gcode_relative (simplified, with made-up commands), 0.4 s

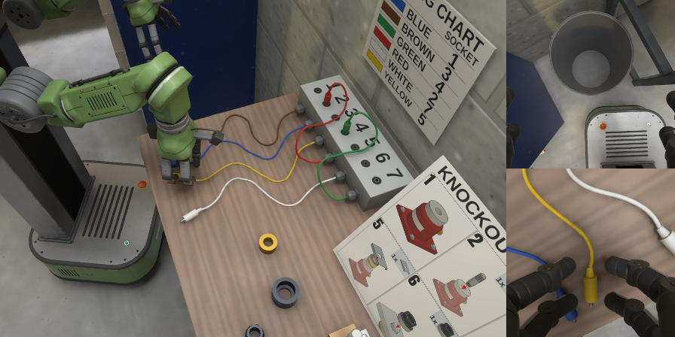R 465 -243 43, 3 0 -100, -7 -100 0, 24, tips 19 -20 147, 18 20 147, -18 20 147, -18 -20 147. L 327 188 8, 34 -1 -94, -6 -100 -1, 126, tips 18 74 147, 18 -74 147, -18 -74 147, -18 74 147. Camera 633 -720 777, -3 56 -83, 100 8 2

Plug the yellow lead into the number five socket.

T1 G91 G1 X-0.4 Y0.9 Z-22.5 A0.2 B0.2 C0.6 S24.1
